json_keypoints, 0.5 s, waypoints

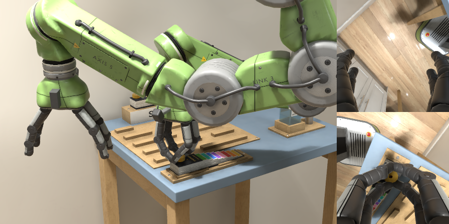R 381 96 893, 0 0 -100, 98 20 0, 0, tips 19 -2 145, 18 5 144, -18 6 146, -18 -6 146. L 442 351 987, 6 -6 -100, -83 -56 -2, 126, tips 18 74 147, 18 -74 147, -18 -74 147, -18 74 147. Base. Camera -285 881 1368, 62 -71 -34, -76 -65 -3
{"right": {"points": [381.7, 95.8, 1013.2, 371.4, 94.0, 893.3, 391.0, 97.9, 893.2], "thumb": [18.9, -2.4, 144.7], "index": [18.4, 5.3, 144.5], "middle": [-18.4, 6.2, 146.2], "ring": [-18.4, -5.7, 146.0]}, "left": {"points": [434.9, 357.7, 1106.6, 382.0, 309.6, 985.7, 502.5, 392.1, 988.4], "thumb": [18.4, 74.0, 146.6], "index": [18.4, -74.1, 146.5], "middle": [-18.4, -74.1, 146.5], "ring": [-18.4, 74.1, 146.5]}, "base": [0.0, 0.0, 0.000]}

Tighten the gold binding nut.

{"right": {"points": [381.7, 96.2, 1012.8, 374.3, 78.4, 892.9, 388.0, 113.8, 892.8], "thumb": [18.0, -19.4, 147.7], "index": [18.4, 14.6, 147.0], "middle": [-18.4, 13.8, 146.7], "ring": [-18.4, -16.2, 147.3]}, "left": {"points": [434.8, 357.5, 1106.8, 381.8, 309.5, 985.9, 502.3, 392.0, 988.5]}, "base": [0.0, -0.1, 0.000]}
